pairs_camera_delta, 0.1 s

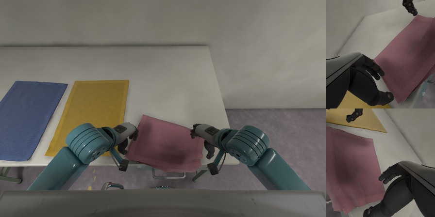R 139 134 553, 4 61 79, -44 -70 56, 75, tips 15 1 124, 21 90 125, 4 92 125. L -123 130 550, -4 63 78, -38 71 -60, 44, tips 15 -18 125, 21 -76 126, 4 -76 126. Base. Head 0 57. Camera 1425, 0 -54 -84

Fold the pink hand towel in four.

R: position x=+5 y=-7 z=+6 rotation rx=+1.5 ry=-4.1 rz=-4.5 grip=-8 thumb thumb_x=+0 thumb_y=+5 thumb_z=+0 index index_x=+0 index_y=-2 index_z=+0 middle middle_x=+0 middle_y=-5 middle_z=+0 | L: position x=+1 y=-5 z=+2 rotation rx=+1.0 ry=+3.1 rz=+3.9 grip=-1 thumb thumb_x=+0 thumb_y=+0 thumb_z=+0 index index_x=+0 index_y=+0 index_z=+0 middle middle_x=+0 middle_y=+0 middle_z=+0 | base forward=+0 left=+0 turn_left=+0.0
